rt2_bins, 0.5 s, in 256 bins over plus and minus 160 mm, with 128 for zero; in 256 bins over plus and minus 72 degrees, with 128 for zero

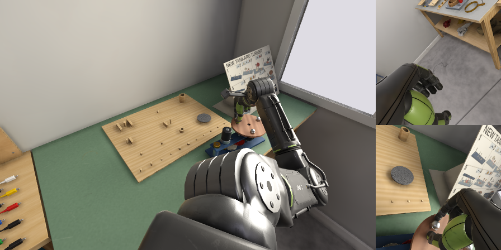R 62 -721 121, 0 -1 -100, 36 -93 1, 13, tips 17 26 124, 15 64 125, 7 44 63, -10 43 56, -22 41 51. L 221 533 284, 1 1 -100, -71 -71 -1, 41, tips 15 -19 124, 21 -75 125, 4 -75 125, -13 -75 121, -28 -76 109. Base. Head -70 40. Camera 47 -80 592, 26 -72 -64, -94 -34 0

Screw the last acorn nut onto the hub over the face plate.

0 128 128 134 128 128 128 212 127 130 128 128 127 129 128 128 133 128 127 132 129 127 131 128 128 128 128 128 128 148 128 128 128 128 128 128 128 128 128 128 128 128 128 128 128 128 128 128 128 128
